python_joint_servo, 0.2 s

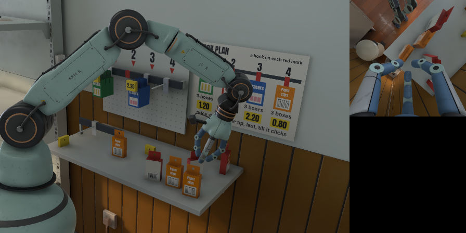R joints 52 36 80 13 78 -73, 327 -374 145, -9 31 -95, 96 28 0, 22, tips 0 -20 147, 15 9 147, -17 10 147. Torso joints 280. Base. Camera -575 -799 626, 81 48 -34, 53 -85 6
arm.servo_j([0.904, 0.622, 1.405, 0.227, 1.355, -1.280])
arm.gripper.move(0.022)
arm.move_thumb(0.000, -0.020, 0.147)
arm.move_index(0.015, 0.009, 0.147)
arm.move_middle(-0.017, 0.010, 0.147)
torso.move(0.280)
base.move(0.000, 0.000, 0.000)

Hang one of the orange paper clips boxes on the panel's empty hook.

arm.servo_j([0.928, 0.616, 1.421, 0.256, 1.346, -1.203])
arm.gripper.move(0.011)
arm.move_thumb(0.000, -0.013, 0.144)
arm.move_index(0.009, 0.005, 0.143)
arm.move_middle(-0.008, 0.005, 0.143)
